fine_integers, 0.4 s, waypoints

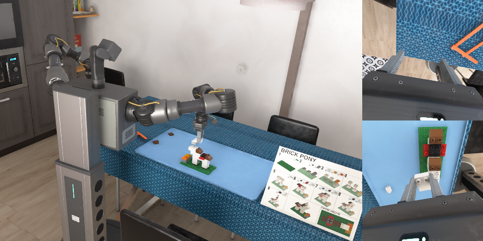R 389 -434 160, 1 -1 -100, -100 -5 -1, 30. L 449 351 188, 0 0 -100, -17 -99 0, 85. Base. Camera -1214 -964 1025, 84 34 -41, 40 -91 7
38866,-43395,15974,22731,-21651,256,3045,44936,35066,18788,-31293,2611,26,8500,0,0,0

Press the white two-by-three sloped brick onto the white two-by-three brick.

36022,-40614,14111,20326,-23949,-15,1956,44930,34963,18761,-31308,2544,43,8500,1,2,-5
